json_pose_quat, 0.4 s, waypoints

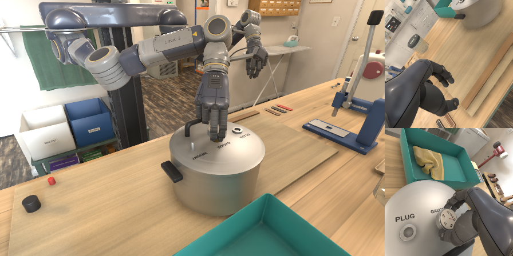R 637 16 189, 0 0 -100, 75 -66 0, 41, tips 13 18 124, 24 74 125, 6 74 125, -9 41 58, -21 40 52. L 361 433 206, -1 0 -100, -91 41 1, 31, tips 15 -24 124, 24 -70 126, 6 -70 126, -10 -40 66, -21 -39 60. Base. Camera 966 -279 450, -72 48 -50, 55 83 0
{"right": {"position": [0.637, 0.016, 0.189], "rotation": [0.000, -0.911, -0.413, 0.000], "gripper": 0.041, "thumb": [0.013, 0.018, 0.124], "index": [0.024, 0.074, 0.125], "middle": [0.006, 0.074, 0.125], "ring": [-0.009, 0.041, 0.058], "little": [-0.021, 0.040, 0.052]}, "left": {"position": [0.361, 0.433, 0.206], "rotation": [0.002, 0.542, -0.840, -0.002], "gripper": 0.031, "thumb": [0.015, -0.024, 0.124], "index": [0.024, -0.070, 0.126], "middle": [0.006, -0.070, 0.126], "ring": [-0.010, -0.040, 0.066], "little": [-0.021, -0.039, 0.060]}, "base": [0.000, 0.000, 0.000]}

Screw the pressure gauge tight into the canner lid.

{"right": {"position": [0.638, 0.016, 0.188], "rotation": [0.000, -0.935, -0.355, 0.000], "gripper": 0.047, "thumb": [0.014, 0.014, 0.124], "index": [0.024, 0.078, 0.125], "middle": [0.006, 0.078, 0.125], "ring": [-0.010, 0.041, 0.057], "little": [-0.021, 0.041, 0.053]}, "left": {"position": [0.362, 0.433, 0.206], "gripper": 0.032, "ring": [-0.010, -0.040, 0.065], "little": [-0.022, -0.039, 0.059]}}
